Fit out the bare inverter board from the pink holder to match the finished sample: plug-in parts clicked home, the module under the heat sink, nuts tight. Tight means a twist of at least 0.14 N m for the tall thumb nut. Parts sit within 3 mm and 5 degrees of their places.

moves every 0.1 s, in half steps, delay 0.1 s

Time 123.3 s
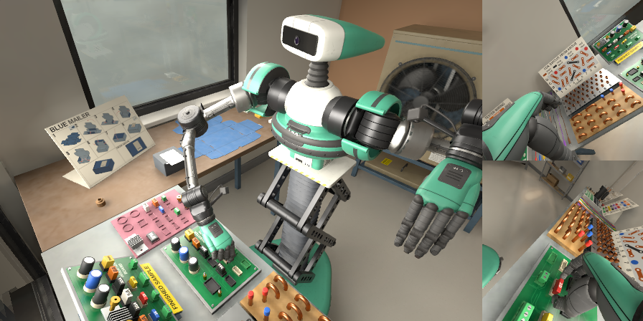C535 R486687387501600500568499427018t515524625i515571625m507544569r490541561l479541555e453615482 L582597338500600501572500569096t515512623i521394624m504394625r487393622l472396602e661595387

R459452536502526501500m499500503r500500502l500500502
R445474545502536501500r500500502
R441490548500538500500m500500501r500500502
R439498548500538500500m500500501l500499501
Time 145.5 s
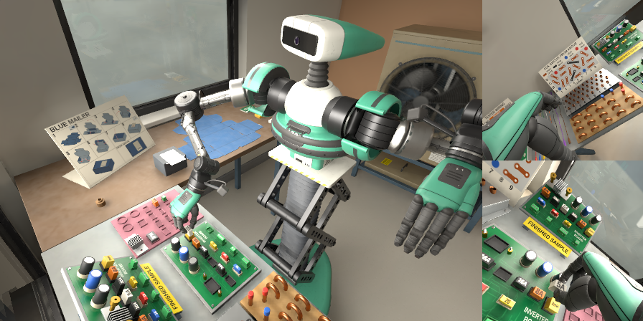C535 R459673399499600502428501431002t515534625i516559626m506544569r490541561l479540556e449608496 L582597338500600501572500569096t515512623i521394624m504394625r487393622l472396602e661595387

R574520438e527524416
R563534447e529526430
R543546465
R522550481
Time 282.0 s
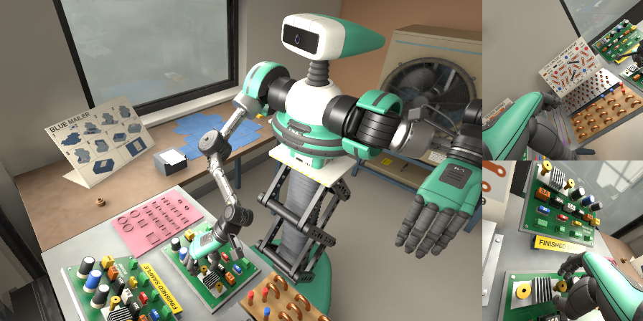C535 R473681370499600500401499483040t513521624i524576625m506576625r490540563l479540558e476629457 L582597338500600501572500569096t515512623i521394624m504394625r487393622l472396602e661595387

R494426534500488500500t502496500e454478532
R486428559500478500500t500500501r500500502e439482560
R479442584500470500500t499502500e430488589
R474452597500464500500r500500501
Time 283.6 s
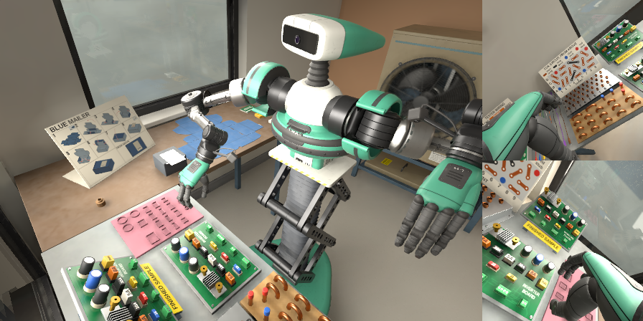C535 R463654415499600500428500430045t515516624i524577625m506577625r490540566l479540559e452613514 L582597338500600501572500569096t515512623i521394624m504394625r487393622l472396602e661595387

hold
hold
hold
hold
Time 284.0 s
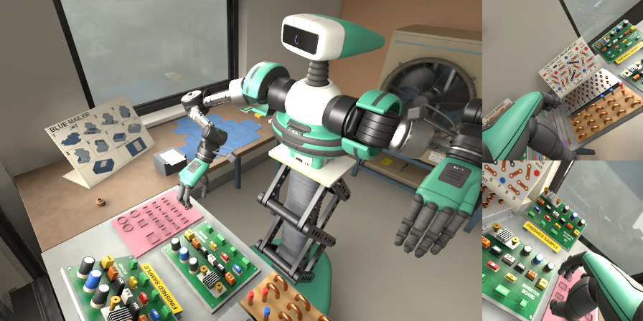C535 R462654415499600500428499430045t515516624i524577625m506577625r490540566l479540559e452613514 L582596338500600501572500569096t515512623i521394624m504394625r487393622l472396602e661595387

hold
hold
hold
hold
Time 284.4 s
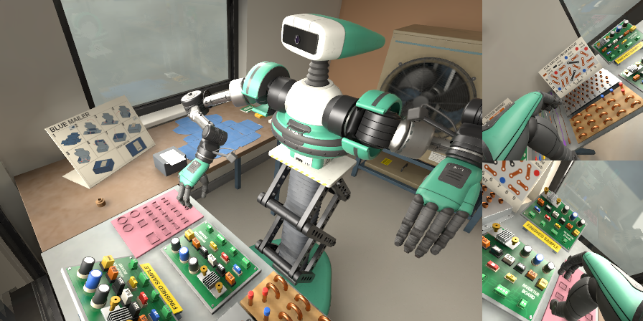C535 R462654415499600500428499430045t515516624i524577625m506577625r490540566l479540559e452613514 L582596338500600501572500569096t515512623i521394624m504394625r487393622l472396602e661595387

done
